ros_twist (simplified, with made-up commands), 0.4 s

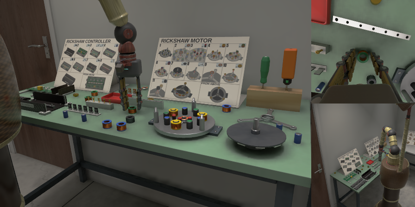R 157 -562 34, 0 -1 -100, -38 -93 1, 43. Base. Camera -817 -548 361, 94 -11 -32, -13 -99 -5

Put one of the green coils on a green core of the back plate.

twist: {linear: {x: 0.001, y: 0.001, z: 0.001}, angular: {x: 0.00, y: 0.00, z: 0.00}}
gripper: {position: 0.027}
cmd_vel: {linear: {x: 0.000, y: 0.000}, angular: {z: 0.000}}
